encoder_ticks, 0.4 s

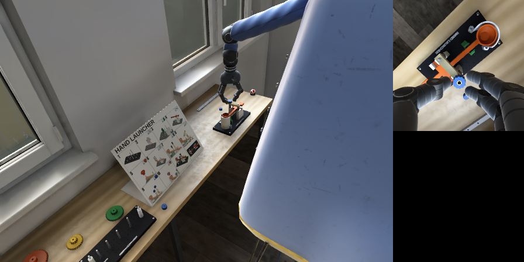R joints 70 70 -94 86 -66 -5 60, 663 -671 897, 0 1 -100, 71 71 0, 25, tips 0 -24 177, 15 23 178, -15 23 178. Torso joints 910. Base. Camera 8 454 1701, 50 -61 -62, -81 -58 -8
2839,2848,979,3024,1296,1989,2725,25,0,-24,177,15,23,178,-15,23,178,910,0,0,2048

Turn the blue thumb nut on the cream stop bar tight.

2885,2844,916,3024,1313,2003,2223,25,0,-24,177,15,22,178,-15,23,178,910,0,0,2048
